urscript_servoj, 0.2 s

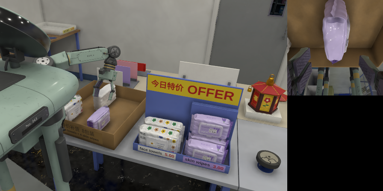R joints -43 112 89 87 -133 -115 -45, 648 -22 945, -50 4 -86, -9 -100 0, 79. Torso joints 576. Base. Camera -355 -568 1570, 84 26 -48, 31 -95 3
servoj([-0.7429, 1.9590, 1.5540, 1.5200, -2.3241, -1.9995, -0.7879])
rq_move(87)
set_torso([0.576])
set_base([0.000, 0.000, 0.0000])

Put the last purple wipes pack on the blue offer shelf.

servoj([-0.6545, 1.8990, 1.6043, 1.3855, -2.2347, -2.0020, -0.7320])
set_base([0.000, 0.000, 0.0001])
